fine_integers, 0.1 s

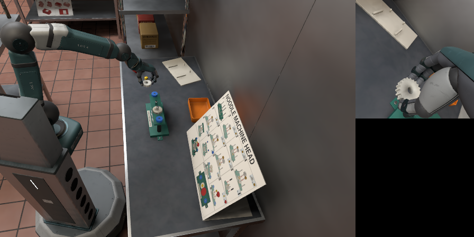R 364 -371 130, 1 0 -100, 60 -80 0, 35, tips 15 21 124, 24 71 125, 6 71 125. Base. Camera -544 -612 883, 68 5 -73, 15 -99 7
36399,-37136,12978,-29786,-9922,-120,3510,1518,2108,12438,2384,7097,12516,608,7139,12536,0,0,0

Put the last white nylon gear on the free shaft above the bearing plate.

31477,-40429,13971,-30358,-8233,-15,2016,1625,3693,12124,2279,6285,12341,597,6319,12311,-4,-1,-3
